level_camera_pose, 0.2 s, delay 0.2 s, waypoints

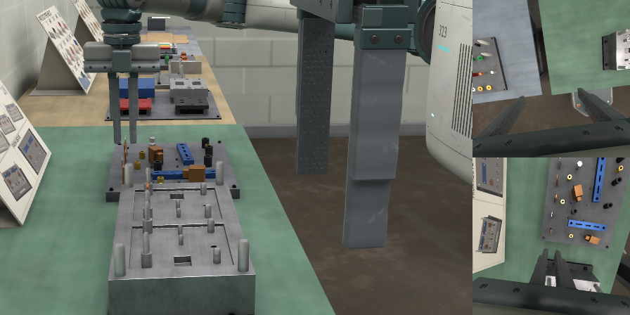R -194 326 1185, 0 100 -1, 99 0 11, 16. L 70 157 444, 0 100 0, -12 0 99, 128. Base. Camera 435, 0 29 96, 100 -1 0
R451582546500600499599500511016 L518539361500600500488500599128 B500500500

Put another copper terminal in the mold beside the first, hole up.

R448594558500600500599500512016 L517539361500600500488500599128
